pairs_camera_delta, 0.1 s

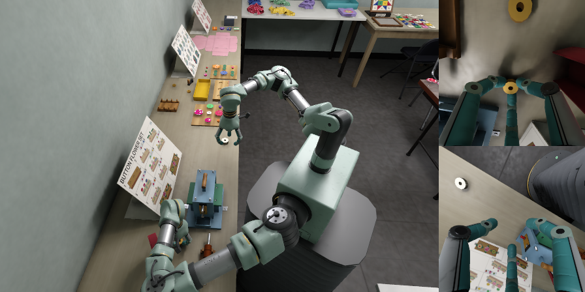R 44 -30 1200, 1 70 72, -8 71 -70, 57, tips 0 -37 147, 31 18 147, -32 19 147. L -167 397 1077, -1 71 70, -75 46 -47, 21, tips 0 17 146, 17 -10 146, -16 -9 146. Base. Camera 1056, 0 -71 -70

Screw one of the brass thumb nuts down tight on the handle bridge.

R: position x=+0 y=+0 z=+0 grip=+1 index index_x=+0 index_y=+0 index_z=+0 middle middle_x=+0 middle_y=+0 middle_z=+0 | L: position x=+0 y=+0 z=+0 grip=-15 thumb thumb_x=+0 thumb_y=-8 thumb_z=-3 index index_x=-11 index_y=+6 index_z=-5 middle middle_x=+10 middle_y=+7 middle_z=-5 | base forward=+0 left=+0 turn_left=+0.0
